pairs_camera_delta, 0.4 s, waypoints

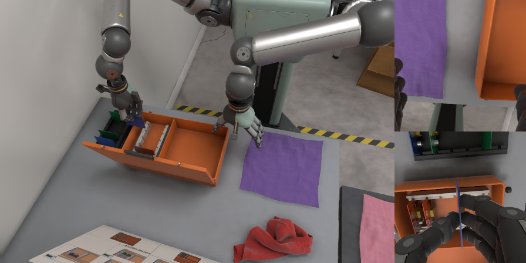R -233 -57 961, 8 56 83, 28 -81 52, 0, tips 0 -8 145, 23 7 146, 0 7 146, -23 6 147. L 130 8 875, 9 55 83, -95 -19 23, 126, tips 0 76 145, 23 -74 147, 0 -74 147, -23 -74 147. Base. Camera 896, -9 -55 -83

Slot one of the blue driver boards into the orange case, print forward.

R: position x=+32 y=+39 z=-18 rotation rx=-0.5 ry=-0.1 rz=-0.4 thumb thumb_x=+0 thumb_y=+8 thumb_z=-3 index index_x=+0 index_y=-3 index_z=-1 middle middle_x=+0 middle_y=-5 middle_z=-2 ring ring_x=+0 ring_y=-4 ring_z=-2 | L: position x=+0 y=+0 z=+0 rotation rx=+0.0 ry=+0.0 rz=+0.0 | base forward=+0 left=+0 turn_left=+0.0
